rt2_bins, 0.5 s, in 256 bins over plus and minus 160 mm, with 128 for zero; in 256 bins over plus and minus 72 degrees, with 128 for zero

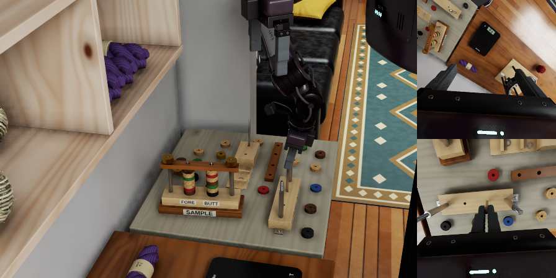R 305 -142 119, 17 -11 -98, -54 -84 0, 5. L 504 175 586, 0 0 -100, 0 100 0, 110. Base. Camera 902 1121 1014, -25 -83 -50, -95 31 -4

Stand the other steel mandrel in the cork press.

0 128 128 130 128 128 128 186 128 128 128 128 128 128 0 128 128 128
